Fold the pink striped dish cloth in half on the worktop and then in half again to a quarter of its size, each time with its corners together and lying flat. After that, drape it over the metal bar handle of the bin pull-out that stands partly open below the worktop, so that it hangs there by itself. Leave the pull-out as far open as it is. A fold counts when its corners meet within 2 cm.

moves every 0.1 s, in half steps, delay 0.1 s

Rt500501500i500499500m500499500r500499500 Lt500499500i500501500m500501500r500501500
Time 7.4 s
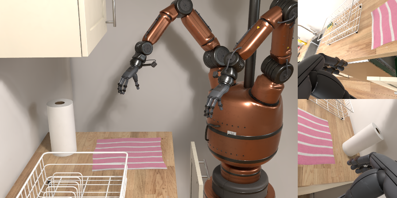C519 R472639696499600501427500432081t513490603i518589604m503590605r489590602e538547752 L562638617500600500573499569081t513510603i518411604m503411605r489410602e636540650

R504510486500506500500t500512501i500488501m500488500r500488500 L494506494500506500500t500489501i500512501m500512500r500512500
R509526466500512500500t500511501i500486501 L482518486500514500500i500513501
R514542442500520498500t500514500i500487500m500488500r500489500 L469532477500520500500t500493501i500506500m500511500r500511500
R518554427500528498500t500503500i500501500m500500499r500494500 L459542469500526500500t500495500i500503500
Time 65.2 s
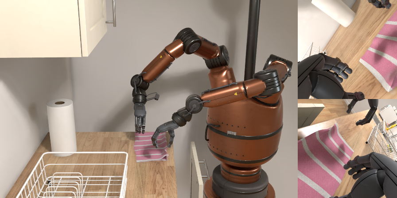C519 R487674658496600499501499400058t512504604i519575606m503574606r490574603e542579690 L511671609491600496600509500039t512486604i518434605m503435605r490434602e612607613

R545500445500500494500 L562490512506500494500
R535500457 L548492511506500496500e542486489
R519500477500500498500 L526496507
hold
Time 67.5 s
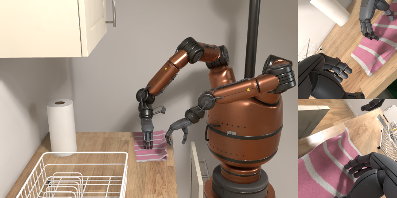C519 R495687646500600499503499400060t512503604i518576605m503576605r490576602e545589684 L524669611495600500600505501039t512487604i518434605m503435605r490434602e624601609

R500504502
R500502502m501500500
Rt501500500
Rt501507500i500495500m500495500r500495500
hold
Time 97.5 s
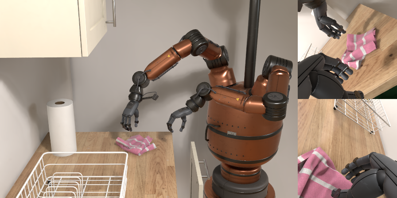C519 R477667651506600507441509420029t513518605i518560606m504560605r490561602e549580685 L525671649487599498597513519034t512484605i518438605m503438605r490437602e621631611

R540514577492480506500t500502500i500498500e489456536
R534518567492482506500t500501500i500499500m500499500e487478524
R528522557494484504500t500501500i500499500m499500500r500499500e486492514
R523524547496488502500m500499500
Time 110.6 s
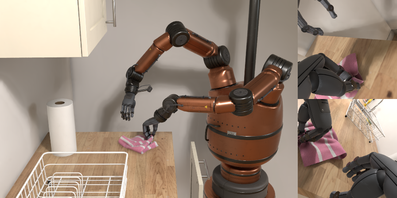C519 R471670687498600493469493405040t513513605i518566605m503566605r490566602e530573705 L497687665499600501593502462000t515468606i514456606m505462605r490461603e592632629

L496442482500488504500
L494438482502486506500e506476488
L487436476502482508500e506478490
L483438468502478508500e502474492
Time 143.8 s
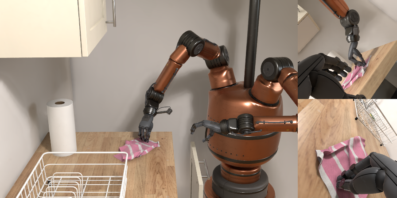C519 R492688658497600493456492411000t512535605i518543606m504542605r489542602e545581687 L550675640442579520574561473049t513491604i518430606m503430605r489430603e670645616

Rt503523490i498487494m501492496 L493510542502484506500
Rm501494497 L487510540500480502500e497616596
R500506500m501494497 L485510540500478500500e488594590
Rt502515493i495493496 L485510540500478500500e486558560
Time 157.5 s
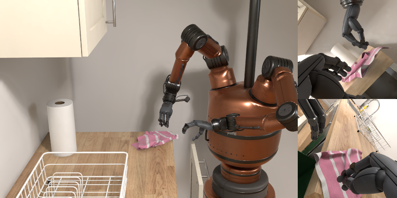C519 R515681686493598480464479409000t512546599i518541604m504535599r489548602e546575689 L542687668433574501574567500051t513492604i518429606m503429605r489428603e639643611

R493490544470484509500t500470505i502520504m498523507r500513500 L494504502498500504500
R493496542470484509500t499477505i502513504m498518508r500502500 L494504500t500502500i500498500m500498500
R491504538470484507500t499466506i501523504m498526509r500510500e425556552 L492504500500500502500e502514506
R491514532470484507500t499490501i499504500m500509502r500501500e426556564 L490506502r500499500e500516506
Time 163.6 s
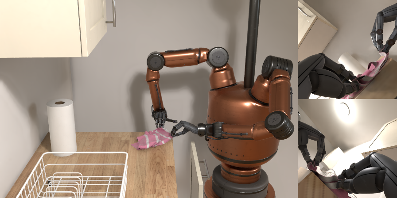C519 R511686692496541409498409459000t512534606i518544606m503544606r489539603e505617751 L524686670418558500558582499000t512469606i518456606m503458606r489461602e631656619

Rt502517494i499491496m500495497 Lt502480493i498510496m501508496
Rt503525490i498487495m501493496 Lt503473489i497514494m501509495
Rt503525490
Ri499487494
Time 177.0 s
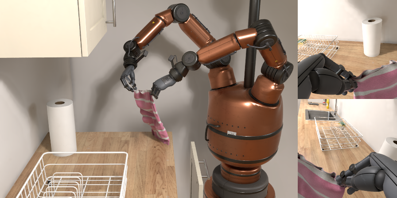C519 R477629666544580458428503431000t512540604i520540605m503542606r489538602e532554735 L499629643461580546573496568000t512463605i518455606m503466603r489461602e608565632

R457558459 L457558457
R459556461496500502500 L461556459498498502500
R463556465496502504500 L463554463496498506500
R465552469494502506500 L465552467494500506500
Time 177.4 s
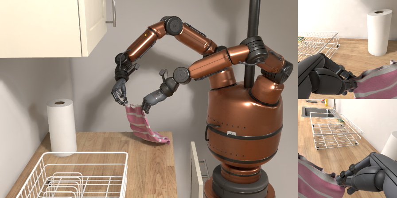C519 R467642656543580458428503431000t512540604i520540605m503542606r489538602e523568725 L490642633461580545573497569000t512463605i518455606m503466603r489461602e600579628

R469546473494500506500 L471548473494500506500
R477540477496500506500 L477540475i498519492
R488522486496502504500 L488520486496500504500
R496506496 L496506496498500502500
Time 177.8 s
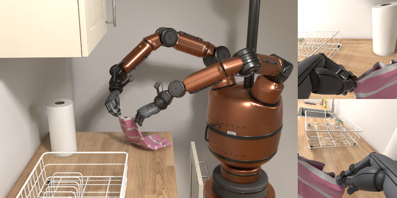C519 R461653650540580455428498431000t512540604i520540605m503542606r489538602e517580721 L483653627458580543573502569000t512463605i518455606m503465603r489461602e594591628

hold
hold
hold
hold
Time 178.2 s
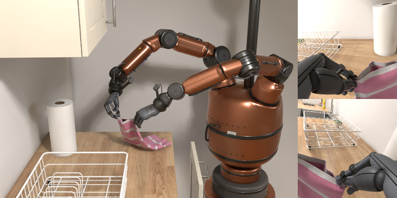C519 R460654650539580454427496431000t512540604i520540605m503542606r489538602e517581721 L482653626457580542573503569000t512462604i520455606m503465603r489461602e593592628

hold
hold
hold
hold
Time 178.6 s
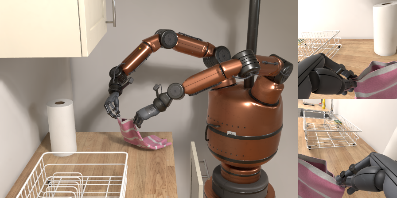C519 R460654650539580454427496431000t512540604i520540605m503542606r489538602e517581721 L482654626457580542573503569000t512462604i520455606m503465603r489461602e593591628

hold
L500498500
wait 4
R508478510 L508478510
R516458518 L517458520
R523444523 L523442525
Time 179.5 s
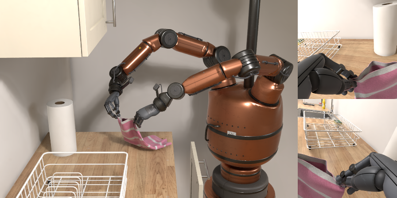C519 R460654650539580454427496431000t512540604i520540605m503542606r489538602e517580721 L482653626457580542573503569000t512462604i520455606m503465603r489461602e594590628

R525440525 L523440527
R523440525502498500500 L523442525
R521444523 L521444523
R519444522 L519444522
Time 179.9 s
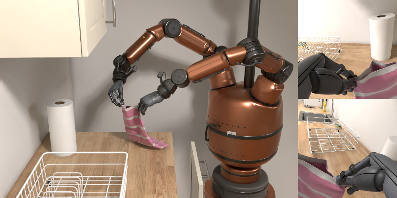C519 R465642655539580454427496432000t512540604i520540605m503542606r489538602e523568726 L487641632457580542573503569000t512462604i520455606m503465603r489461602e599578630

R516446518 L517446520
R512448514 L512448516
R510450510 L510450512
R510452510 L508452508
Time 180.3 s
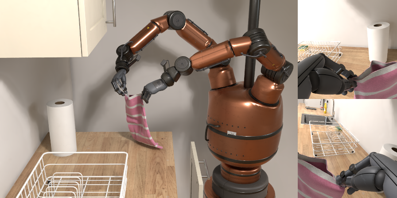C519 R468630659539580455427496431000t512540604i520540605m503542606r489538602e528560730 L491629636457580542573503569000t512462604i520455606m503465603r489461602e604571631

R510452508 L508452508
R508452508 L508452506
R506454508 L508452506
R506456506e512484516 L508456506
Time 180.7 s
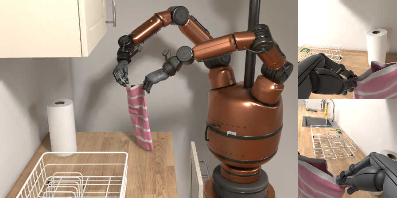C519 R470618661539580455427497431000t512540604i520540605m503542606r489538602e532554732 L492618638457580542573503569000t512462604i520455606m503465603r489461602e607567631

R506460506 L506462506
R504476504 L504476506
hold
hold
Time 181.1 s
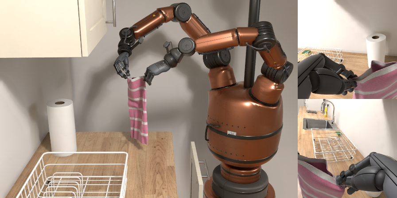C519 R472610662539580455427497431000t512540604i520540605m503542606r489538602e535552734 L494610639457580542573503569000t512462604i520455606m503465603r489461602e609564632

R500500500
hold
hold
hold
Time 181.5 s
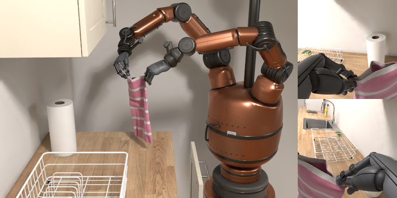C519 R472610662539580455428497431000t512540604i520540605m503542606r489538602e535552734 L494610639457580542573503569000t512462604i520455606m503465603r489461602e609564632

hold
hold
hold
hold
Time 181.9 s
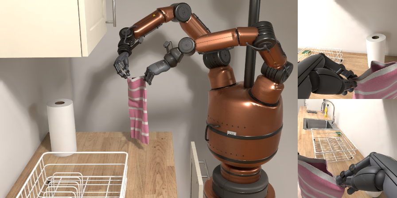C519 R471610662539580455428497431000t512540604i520540605m503542606r489538602e535552734 L494610639457580542573503569000t512462604i520455606m503465603r489461602e609564632

hold
hold
hold
hold
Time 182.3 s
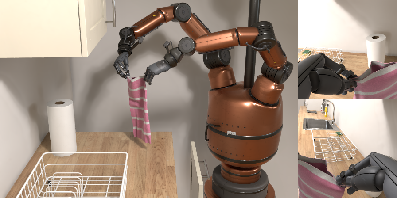C519 R472610662539580455428497431000t512540604i520540605m503542606r489538602e535552734 L494610639457580542573503569000t512462604i520455606m503465603r489461602e609564632

hold
hold
hold
hold
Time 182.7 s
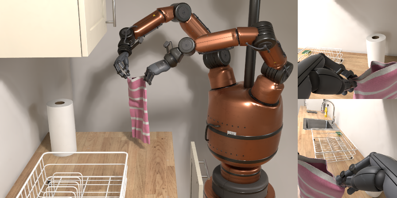C519 R472610662539580455428497431000t512540604i520540605m503542606r489538602e535552734 L494610639457580542573503569000t512462604i520455606m503465603r489461602e609564632

hold
hold
hold
hold
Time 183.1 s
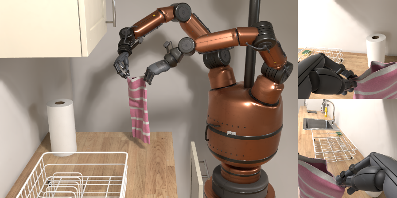C519 R472610662539580455428497431000t512540604i520540605m503542606r489538602e535552734 L494610639457580542573503569000t512462604i520455606m503465603r489461602e609564632

hold
hold
R516512516498500502500 L514512516498500502500
R533526531 L531526531
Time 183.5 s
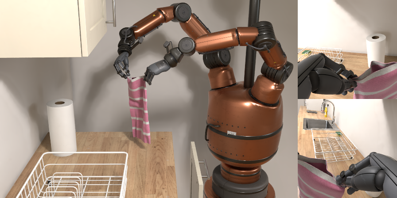C519 R472610662539580455428497431000t512540604i520540605m503542606r489538602e535552734 L494610639457580542573503569000t512462604i520455606m503465603r489461602e609564632

R545534543496500502500 L543534543496500504500e521450537
R547540547496500504500 L549542547496500504500e519450544
R545546547496500504500 L549548547496500502500e517472524
R543548543498500504500 L545552541498500502500
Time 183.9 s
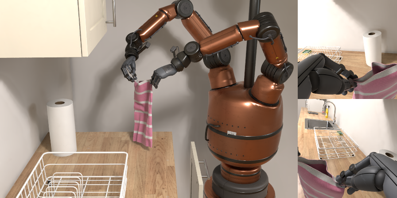C519 R480618670537580452428493431000t512540604i520540605m503542606r489538602e538548742 L502617647455580540573507568000t512462604i520455606m503465603r489461602e614555639

R543552539498500502500 L541552539
R543556539 L541556539500500502500
R541558541 L541558541
R539558539 L539558539
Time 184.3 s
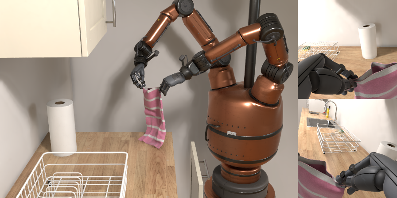C519 R488628678536579451428491432000t512540604i520540605m503542606r489538602e539547749 L510627654454580539572509568000t512462604i520455606m503465603r489461602e616558634

R537558535502498498500 L535558535502500498500
R533558531504498496500 L531558531504500496500
R527558527506500494500 L527556525506500494500
R523556521508500494500 L523556523506500494500
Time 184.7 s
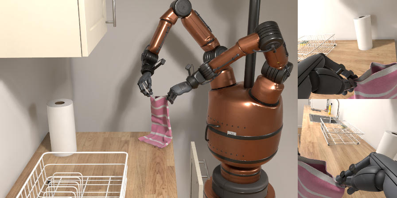C519 R497642687537579452428492431000t512540604i520540605m503542606r489538602e537548750 L520642663455580540572507569000t512462604i520455606m503465603r489461602e614565629

R521550519508500494500 L519552520506500494500e483538480
R516544516506500494500 L516544516506500494500
R510528510504500496500 L510526508504500496500
L504510504
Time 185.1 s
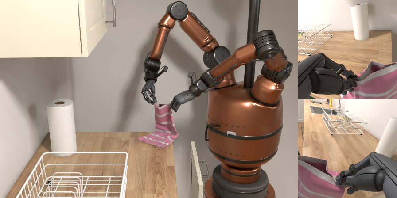C519 R502652691541580455427499431000t512540604i520540605m503542606r489538602e532552749 L524652667458580543573501569000t512462604i520455606m503465603r489461602e611572625

hold
hold
hold
hold
hold
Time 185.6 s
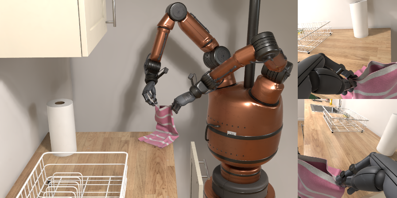C519 R502655691542580456427500431000t512540604i520540605m503542606r489538602e532553748 L524654668459580544573500569000t512461604i520455606m503465603r489461602e610573625

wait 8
R500502498 L500502498
R492512482506498498500 L494512486502498494500
R483522466510494496500 L487522472506494490500
R479530457512492494500 L483528462506494488500
R477532455514494494500 L481532460506494486500
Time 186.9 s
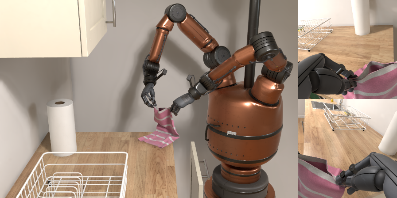C519 R501657688544581460429504430000t512540604i520540605m503542606r489538602e530555745 L523657665461581544571496570000t512461604i520455606m503465603r489461602e609574625

R479534457516494496500 L481534464508494486500
R479534461516494496500 L483534466508494486500
R481534462516494496500 L483534466506496486500
R481536462514494496500 L483534470506496486500
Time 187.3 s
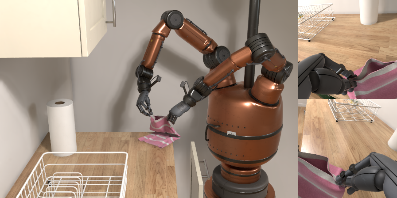C519 R496664680549582470433514427000t512540604i520540605m503542606r489538602e525561733 L520663658467582547568486572000t512461604i520455606m503465603r489461602e606575627

R481536464514494496500 L485536472506496484500e468506519
R483536468516494498500 L485536472506498484500e465504525
R485534470514494498500 L487534474506498486500e463502531
R487530474512496498500 L487528478506498488500e465502531
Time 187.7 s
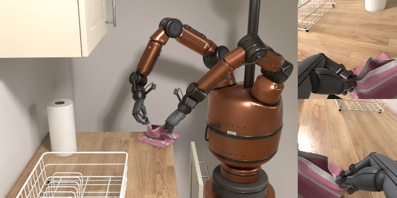C519 R492673672553583484437526426000t512540604i520540605m503542606r489538602e524569721 L516672651476583550563474573000t512461604i520455606m503465603r489461602e599576631

R492518484508498498500 L492514488e477502521
L498504496
L502500500
hold
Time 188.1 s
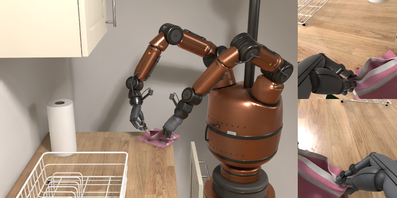C519 R490677668555583490440531427000t512540604i520540605m503542606r489538602e523575715 L514676648480583552561469573000t512461604i520455607m503465603r489461602e594576635

hold
hold
R510486514496504502500 L510486512498502504500
R523472529490508504500 L519474524496504510500
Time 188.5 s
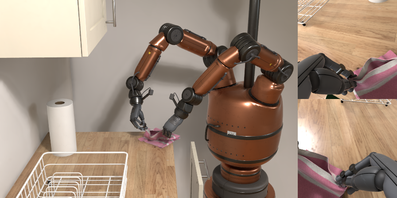C519 R490677668555583490439531427000t512540604i520540605m503542606r489538602e523574715 L514676648480583552561469573000t512461604i520455607m503465603r489461602e594576635

R529464537486508504500 L523466529494506512500
R529464539486508504500 L523466529494506512500
R527466537488508504500 L523468527494506512500
R527470535490508504500 L523470527492506512500
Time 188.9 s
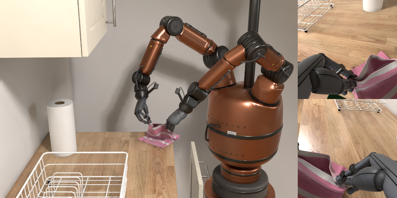C519 R495670675551583479434522428000t512540604i520540605m503542606r489538602e524565726 L518670654476583550566476571000t512461604i520455607m503465603r489461602e601574631

R529470535490508506500 L523468529492506512500
R527474533490506506500 L521472527494506510500
R517488520494504502500 L512488516496506504500
R504504502500502500500 L502504500500504498500
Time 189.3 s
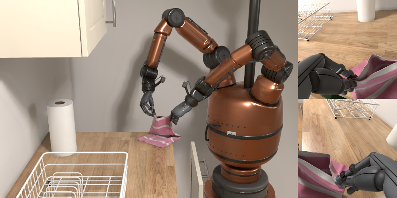C519 R500665681546584471430515431000t512540604i520540605m503542606r489538602e527558738 L522664659471583547570485570000t512461604i520455607m503465603r489461602e607573627

R492520486508502496500 L490522484504502492500
R485530474512500494500 L483532474506502490500
R481534470512500494500 L481534472506502488500
R481532472510500494500 L481532474506500488500
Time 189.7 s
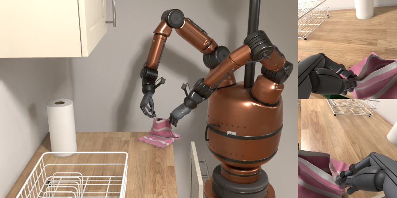C519 R500668680547584473429518432000t512540604i520540605m503542606r489538602e526560734 L522667657475584549571482568000t512461604i520455607m503465603r489461602e605573628

R481528474510498496500 L481528476506500488500
R481526474510498496500 L481528476506500488500
R481524474510498496500 L481524476504500490500
R483522476510498496500 L481520478504500492500
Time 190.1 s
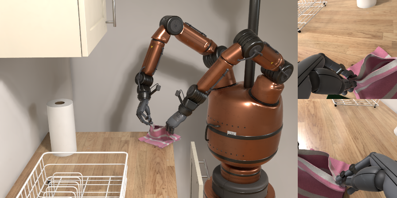C519 R496674674551584480431526433000t512540604i520540605m503542606r489538602e524567724 L518674652483583553570472566000t512461604i520455607m503465603r489461602e595572637

R490514486 L488508486
hold
hold
hold
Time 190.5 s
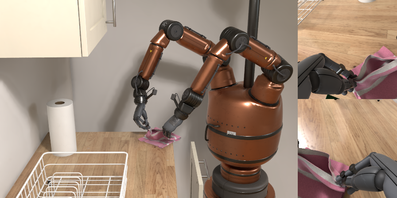C519 R493678672553583484432531434000t512540604i520540605m503542606r489538602e524571718 L515677649486583554569468566000t512461604i520455606m503465603r489461602e586571650

hold
hold
hold
hold
